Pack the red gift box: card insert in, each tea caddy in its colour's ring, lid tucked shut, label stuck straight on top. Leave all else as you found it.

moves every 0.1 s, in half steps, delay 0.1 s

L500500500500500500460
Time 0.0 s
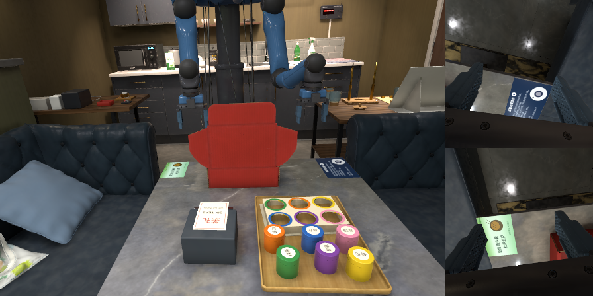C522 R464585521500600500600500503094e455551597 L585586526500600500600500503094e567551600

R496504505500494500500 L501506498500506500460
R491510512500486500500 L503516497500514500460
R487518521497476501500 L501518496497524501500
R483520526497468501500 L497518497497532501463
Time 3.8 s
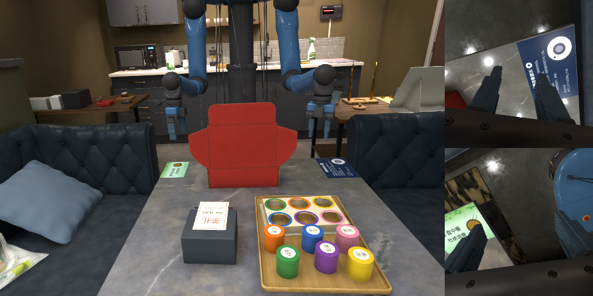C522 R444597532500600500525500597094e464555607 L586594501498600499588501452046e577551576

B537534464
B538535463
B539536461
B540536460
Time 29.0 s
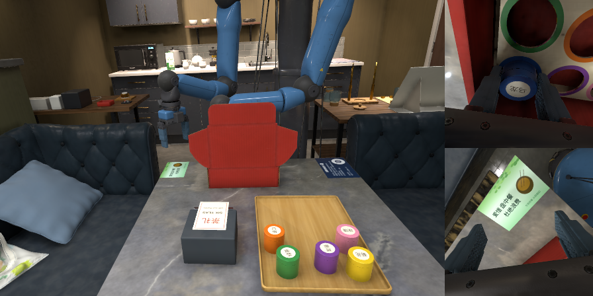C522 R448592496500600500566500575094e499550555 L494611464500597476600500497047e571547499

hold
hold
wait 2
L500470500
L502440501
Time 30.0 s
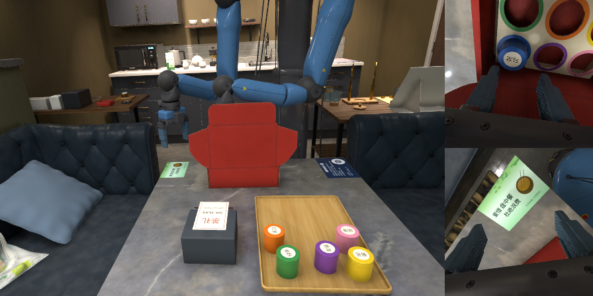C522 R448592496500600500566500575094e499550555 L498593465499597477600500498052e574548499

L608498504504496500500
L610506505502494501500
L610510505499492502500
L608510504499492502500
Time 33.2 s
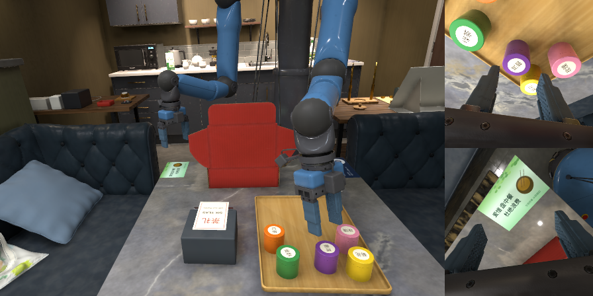C522 R448592496500600500566500575094e499550555 L549595368513597479585499553052e573530452

L502518494499502502512
L505536487
L506544485
L504544489
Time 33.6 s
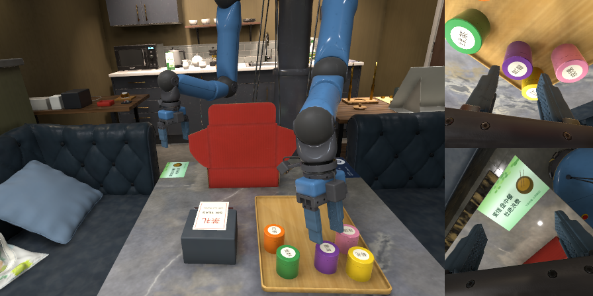C522 R448592496500600500566500575094e499550555 L549601366513597479585500552056e573528451

L502544494
L501542498
L500526500
hold
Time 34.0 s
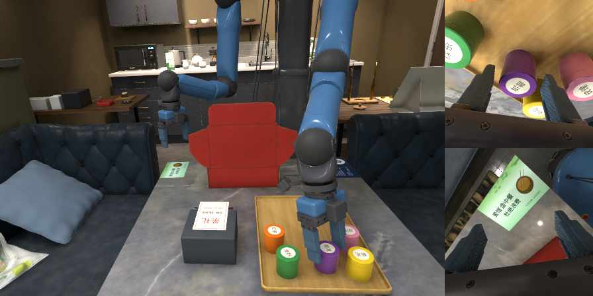C522 R448592496500600500566500575094e499550555 L550610365513597479585500552064e571523445

hold
hold
L500498500502500501480
hold
hold
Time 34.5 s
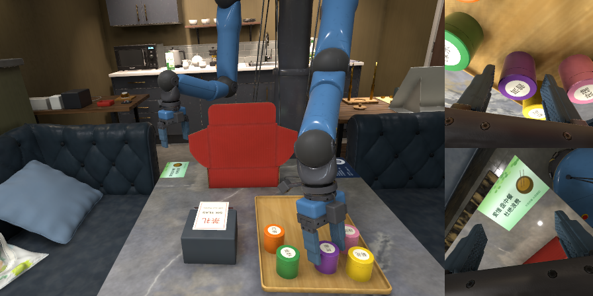C522 R448592496500600500566500575094e499550555 L550611365512597479585500552064e571522444

hold
hold
hold
hold
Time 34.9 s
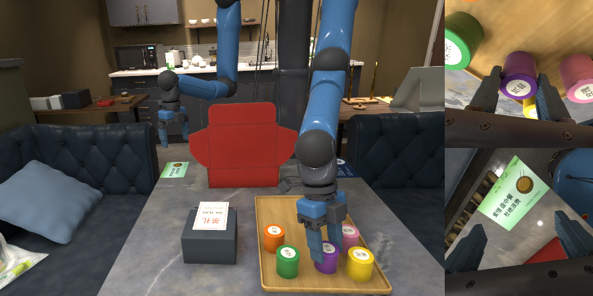C522 R448592496500600500566500575094e499550555 L549611365512597480585500552047e571522444

L500500500500500500496
hold
hold
L500472500
L501444503
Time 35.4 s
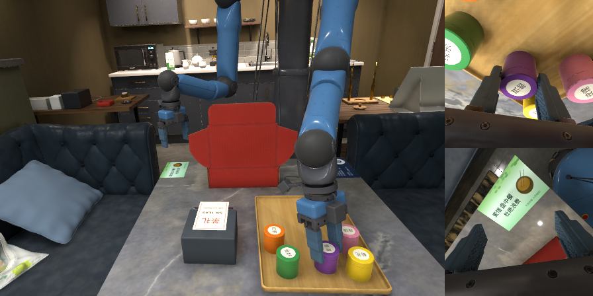C522 R448592496500600500566500575094e499550555 L549610365512597480585500552047e571521444

L503426514501504498500
L505422532503508497500
L508440561506510496500
L513462587506512496500
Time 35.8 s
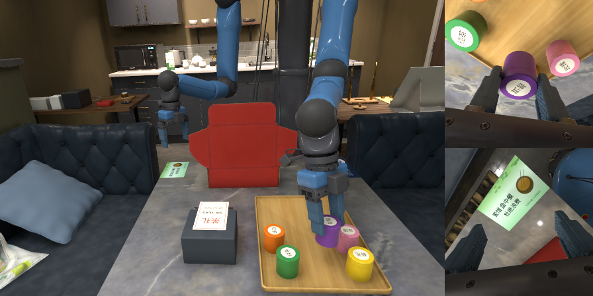C522 R448592496500600500566500575094e499550555 L550594369512597480587499548047e574530453

L517480599505512498500
L517488604505510498500
L517486604504510500500
L515480603504512501500
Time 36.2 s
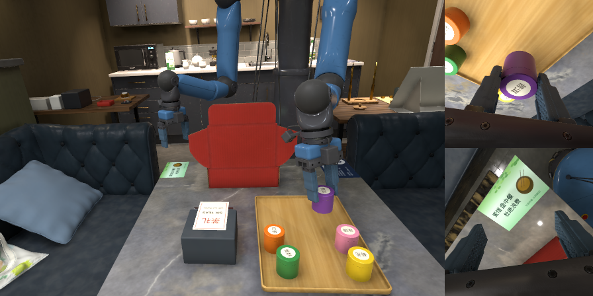C522 R448592496500600500566500575094e499550555 L554589391512598482591496541047e580542471

L518476602501512503500
L521472599499510502500
L526472598499508502500
L528474597498508499500
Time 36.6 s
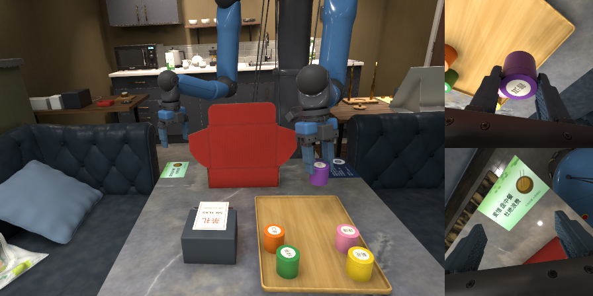C522 R448592496500600500566500575094e499550555 L558583413509598481594498533047e588549490

L533476597497508497500
L535480597500508496500
L532484599500508496500
L528488599500508496500
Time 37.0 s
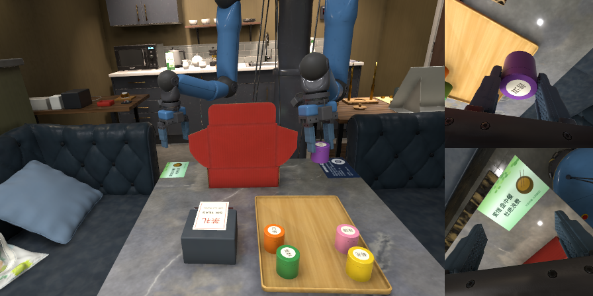C522 R448592496500600500566500575094e499550555 L566578435509597479596497527047e598551509

L516490601501510498500
L497494600503512503500
L462500586505512510500
L427504566506512513500
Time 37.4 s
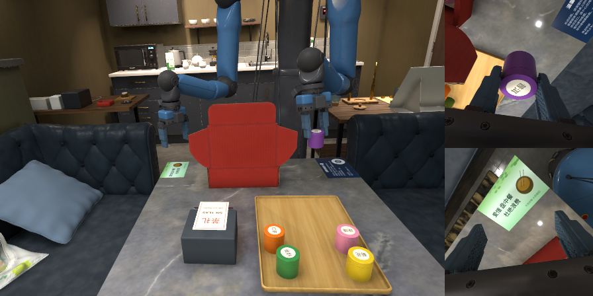C522 R448592496500600500566500575094e499550555 L568576455508597478598496520047e612547524

L406508542505512510500
L395512521501512509500
L390512506500510506500
L390512502499510502500
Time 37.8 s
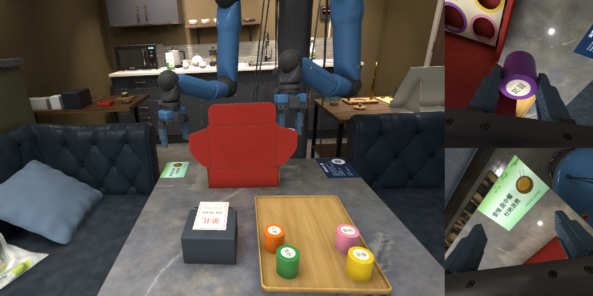C522 R448592496500600500566500575094e499550555 L550578465499598480599503511047e614548517

L391514498500508500500
L393518494498508499500
L399524490496508499500
L409530490497508497500
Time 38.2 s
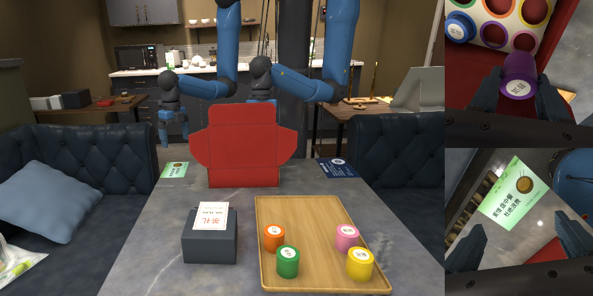C522 R448592496500600500566500575094e499550555 L524582465498598478600502504047e597551506

L434534493497508497500
L461534495496508499500
L484522498
hold
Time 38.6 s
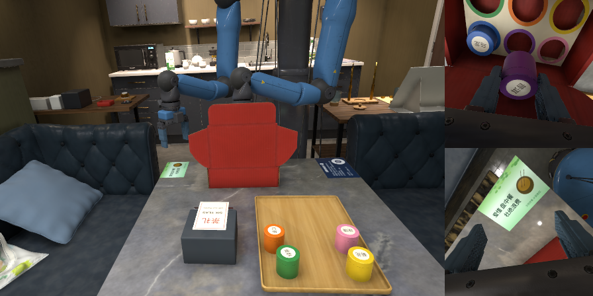C522 R448592496500600500566500575094e499550555 L511590464500597476600500498047e586550502

hold
hold
L499522497
L497544497
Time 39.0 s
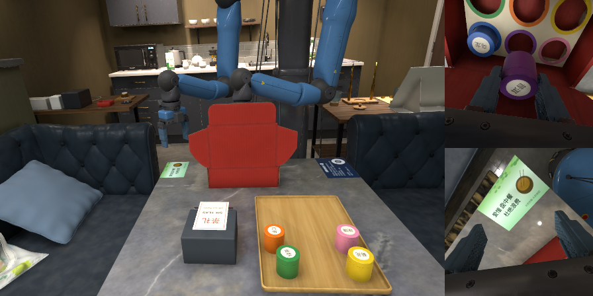C522 R448592496500600500566500575094e499550555 L511590464499597476600500498047e586550502

L499552497498500499500
L500552500
L500542500
L500528500
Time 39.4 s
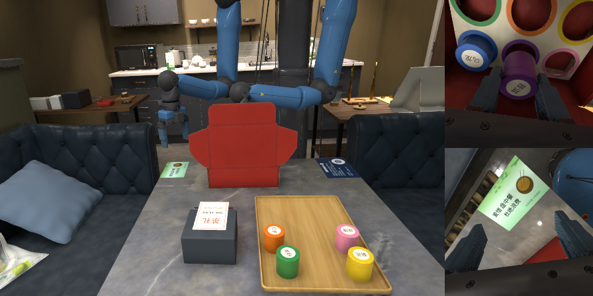C522 R448592496500600500566500575094e499550555 L511602463500597475600500498047e586550503

L500522500
L502522501
L502526501
L500528500
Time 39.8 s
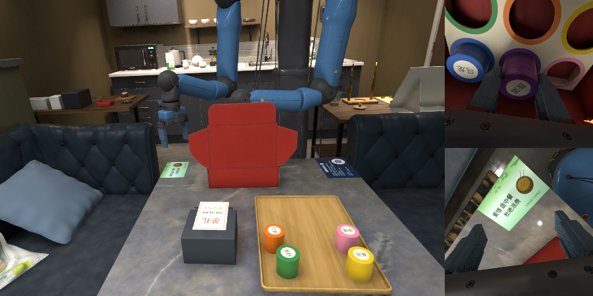C522 R448592496500600500566500575094e499550555 L511608463500597475600500498047e587550503

L500516500
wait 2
L499500502500500500510
L500500500500500500505
hold
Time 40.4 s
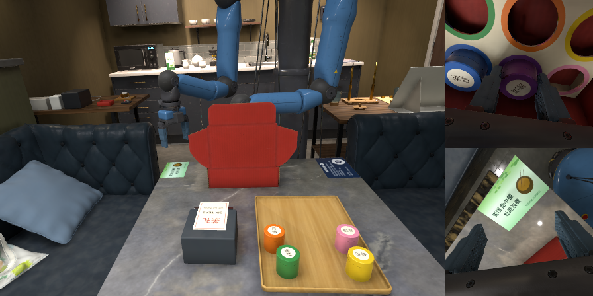C522 R448592496500600500566500575094e499550555 L511611463500597475600500498047e587550503

hold
hold
hold
hold
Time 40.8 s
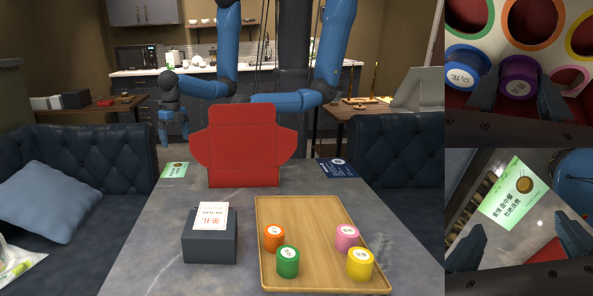C522 R448592496500600500566500575094e499550555 L511611463500597475600500498052e587550503

hold
L499470502
L502440501
L509420499498500499500
L522414500
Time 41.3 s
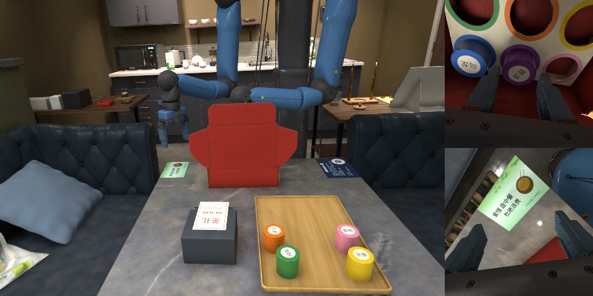C522 R448592496500600500566500575094e499550555 L511602463499597475600500498052e587550503

L555434502499502502500
L587464502501504503500
L604484502504504501500
L609490502506504502500
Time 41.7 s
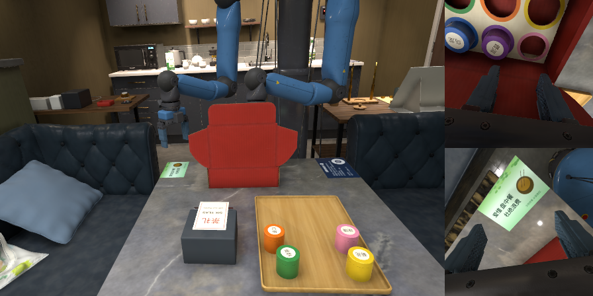C522 R448592496501600500566500575094e499550555 L522590463498597475600501496052e597551506

L607490501504504501500
L605488501502504501500
L603484495
L602480486497498497500
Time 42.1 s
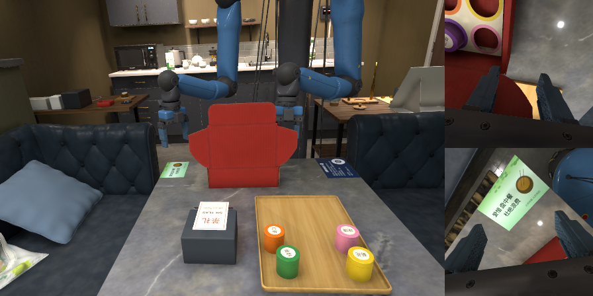C522 R448592496500600500566500575094e499550555 L549587463495598479600504493052e615548518

L597480467494496493500
L584482445495494491500
L557490419497492490500
L531498400497492490500
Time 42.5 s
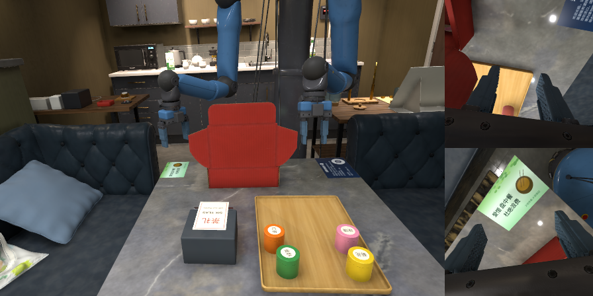C522 R448592496500600500566500575094e499550555 L569583454499597476600500496052e616545531

L511506390
L498514390498498499500
L491518391500502504500
L488520394499508508500
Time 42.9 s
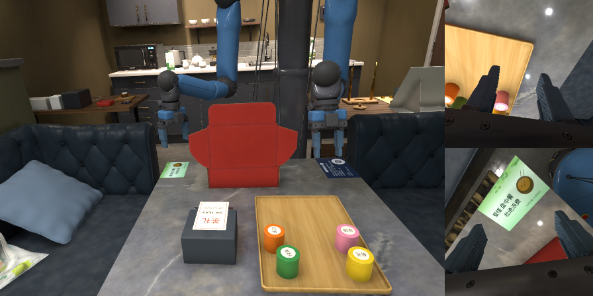C522 R448592496500600500566500575094e499550556 L571584434503597475600497499052e602550518

L486520393499508508500
L486518393500506506500
L487512392
L490508393499500497500
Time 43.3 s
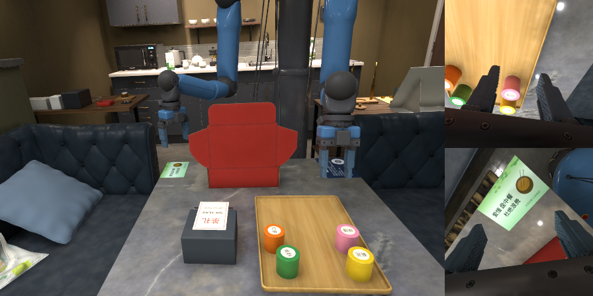C522 R448592496500600500566500575094e499550555 L568589407495597476600503493052e594550499

L493508396500498494500
L493512403500496494500
L496520429
L497526458498500499500
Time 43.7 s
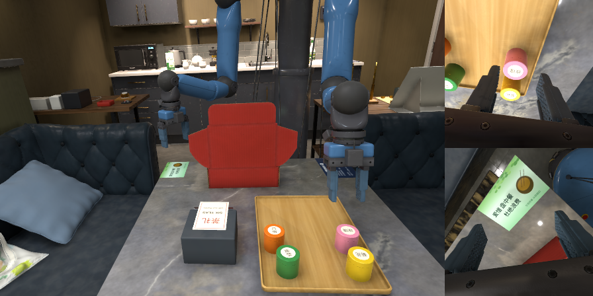C522 R448592496500600500566500575094e499550555 L566592385499597476600499495052e588546477

L497518481499502502500
L498504495
hold
hold
